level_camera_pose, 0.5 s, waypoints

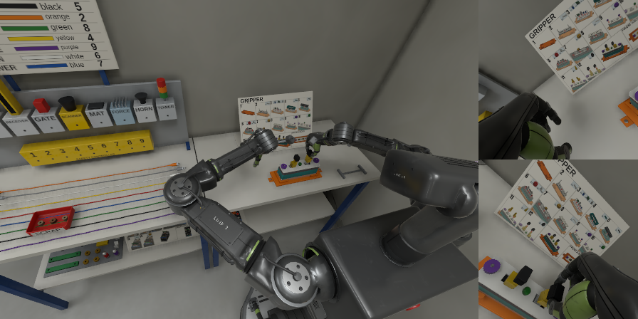R 367 661 692, 5 100 2, -28 0 96, 10, tips 15 29 124, 16 64 125, 6 45 63, -10 43 56, -22 41 51. L 100 637 606, 1 100 0, 28 -1 -96, 19, tips 16 -23 124, 15 -71 126, 7 -43 74, -10 -40 66, -21 -40 59. Base. Camera 815, 5 72 69, 100 -7 0
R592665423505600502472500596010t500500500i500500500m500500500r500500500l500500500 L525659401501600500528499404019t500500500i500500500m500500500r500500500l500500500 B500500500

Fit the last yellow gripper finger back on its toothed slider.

R592666423505600502472500596000t501511497i501490497l501499500 L525659402501600500528499404020l500500499
